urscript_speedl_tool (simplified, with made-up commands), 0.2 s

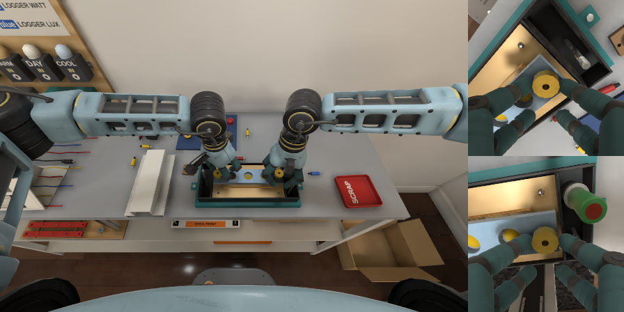R 126 473 254, -2 99 -11, 99 0 -14, 23, tips 18 -20 132, 19 20 131, -19 18 131, -19 -18 131. L -33 473 286, 7 99 8, -71 0 70, 24, tips 18 20 131, 19 -20 131, -19 -19 131, -19 19 131. Base. Head 0 55. Camera 1363, 0 82 57, 100 0 0

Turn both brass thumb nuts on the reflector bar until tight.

right: speedl(in_tool([0.009, -0.029, 0.002, 0.13, 0.02, 1.55]), a=5)
right: rq_move(218)
right: set_thumb([0.000, 0.008, -0.010])
right: set_index([0.000, -0.020, -0.011])
right: set_middle([0.000, -0.018, -0.012])
right: set_ring([0.000, 0.019, -0.012])
left: speedl(in_tool([0.011, -0.026, -0.003, 0.20, 0.03, 1.54]), a=5)
left: rq_move(238)
left: set_thumb([0.000, -0.007, -0.004])
left: set_index([0.000, 0.015, -0.009])
left: set_middle([0.000, 0.015, -0.004])
left: set_ring([0.000, -0.016, -0.004])
set_base([0.000, 0.000, 0.00])
set_head([0.00, 0.00])
